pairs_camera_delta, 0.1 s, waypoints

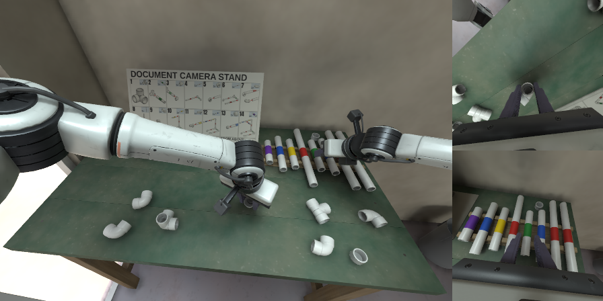R 356 12 650, 6 11 99, 100 6 -7, 36. L 70 155 539, 13 53 84, -85 -38 37, 33. Base. Head -10 44. Camera 537, 0 -72 -69

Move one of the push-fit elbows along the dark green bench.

R: position x=-1 y=+0 z=-1 | L: position x=-1 y=-1 z=-1 rotation rx=-0.3 ry=-0.5 rz=-0.6 grip=-10 | base forward=+0 left=+0 turn_left=+0.0
